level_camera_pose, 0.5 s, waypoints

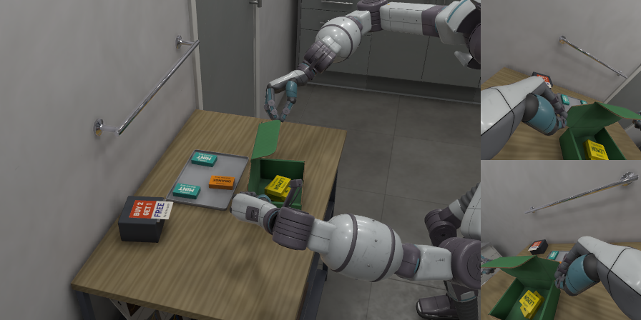R 104 938 1529, -11 65 -75, -99 0 15, 0, tips 21 49 152, 30 64 154, 6 63 154. L 17 959 1145, 13 51 85, 99 0 -15, 0, tips 21 -50 153, 30 -64 155, 6 -63 154. Base. Camera 1128, -1 59 81, 100 2 0
R526734632489565425401500515000t500500500i500500500m500500500 L504740536513551585599500485000t500500500i500500500m500500500 B500500500

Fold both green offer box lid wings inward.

R513741637487550415401500516000t501502499i501498499 L499740537512551585599500486000t500498499i499502500m500499500
